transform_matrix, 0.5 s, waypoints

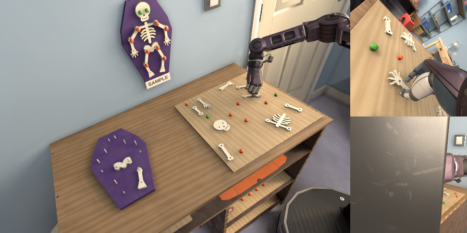R 437 -390 27, 22 3 -98, -10 100 0, 10, tips 13 24 105, 13 56 106, 6 37 62, -8 34 55, -18 33 50. Base. Camera 629 371 640, 17 -70 -69, -99 -10 -13
matrix: -0.971 -0.096 0.220 0.437 -0.092 0.995 0.025 -0.390 -0.221 0.004 -0.975 0.027; gripper: 0.010; thumb: 0.013 0.024 0.105; index: 0.013 0.056 0.106; middle: 0.006 0.037 0.062; ring: -0.008 0.034 0.055; little: -0.018 0.033 0.050
base: 0.000 0.000 0.000

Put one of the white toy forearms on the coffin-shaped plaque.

matrix: -0.971 -0.096 0.221 0.437 -0.093 0.995 0.024 -0.390 -0.222 0.002 -0.975 0.021; gripper: 0.000; thumb: 0.013 0.035 0.104; index: 0.014 0.045 0.106; ring: -0.008 0.034 0.056
